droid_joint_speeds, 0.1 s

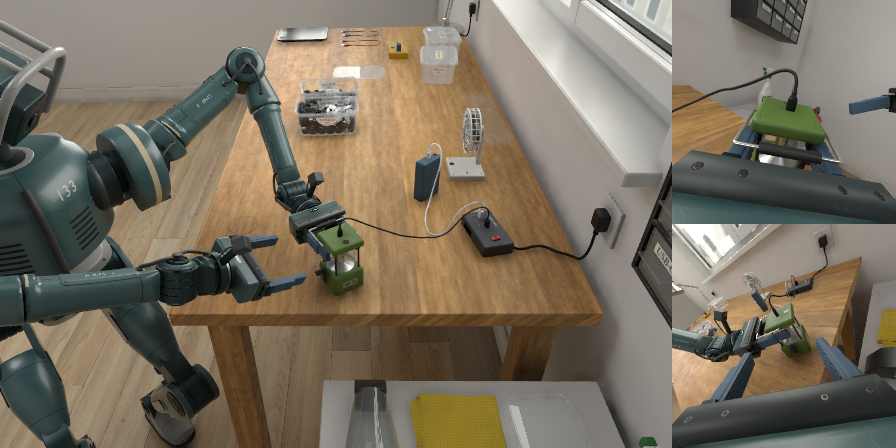R joints 109 -6 -112 79 10 10 -62, 431 293 139, 4 94 -35, 95 -14 -28, 86. L joints 13 115 -56 123 -83 -45 -4, 437 425 91, 97 -23 -5, -23 -97 0, 57. Torso joints 182. Camera 1038 -123 761, -60 53 -60, 69 73 -3

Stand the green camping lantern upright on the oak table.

[0.02, 0.01, 0.00, 0.03, 0.00, -0.01, 0.01, 0.22, 0.00, 0.01, 0.00, 0.01, 0.00, 0.00, 0.00, 0.57, -0.002]
